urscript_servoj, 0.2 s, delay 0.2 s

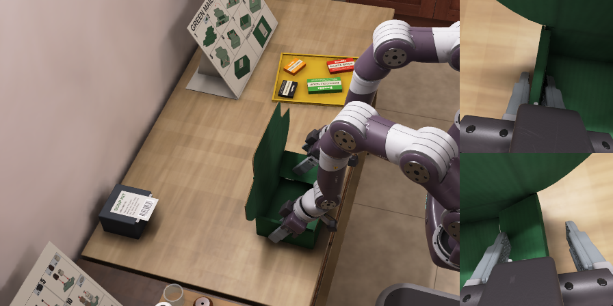R joints -14 30 47 94 19 -26 -5, 498 -116 77, 57 -1 -82, -3 -100 -1, 80. L joints -17 48 33 95 35 -31 -22, 507 121 32, 56 14 -82, -1 -98 -17, 22. Torso joints 760. Base. Camera 189 1063 1489, 27 -61 -75, -94 -33 -7
servoj([-0.2362, 0.5250, 0.8183, 1.6345, 0.3364, -0.4456, -0.0800]) # right
rq_move(39) # right
servoj([-0.2998, 0.8346, 0.5704, 1.6528, 0.6190, -0.5426, -0.3913]) # left
rq_move(196) # left
set_torso([0.760])
set_base([0.000, 0.000, 0.0000])

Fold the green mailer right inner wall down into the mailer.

servoj([-0.2155, 0.6324, 0.8388, 1.5508, 0.3022, -0.4848, -0.0647]) # right
servoj([-0.3118, 0.8628, 0.5769, 1.6362, 0.6361, -0.5853, -0.3978]) # left
rq_move(205) # left
